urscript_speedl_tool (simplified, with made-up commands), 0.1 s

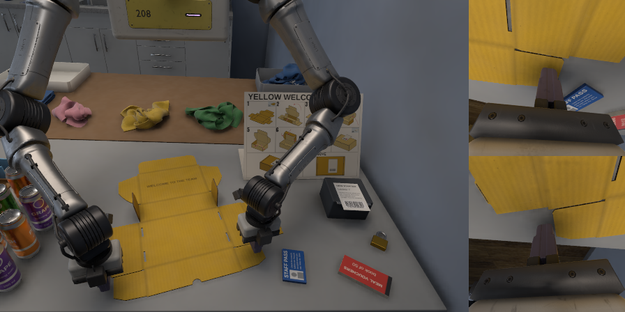R -256 628 364, 0 100 0, 95 0 31, 0. L 91 631 479, 0 100 0, 95 0 32, 0. Base. Camera 664, 3 59 81, 100 -6 0

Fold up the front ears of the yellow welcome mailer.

right: speedl(in_tool([-0.001, -0.004, 0.089, 0.00, 0.00, 0.00]), a=5)
right: rq_move(255)
left: speedl(in_tool([-0.002, -0.001, 0.068, 0.00, 0.00, 0.00]), a=5)
left: rq_move(254)
set_base([0.000, 0.000, 0.00])
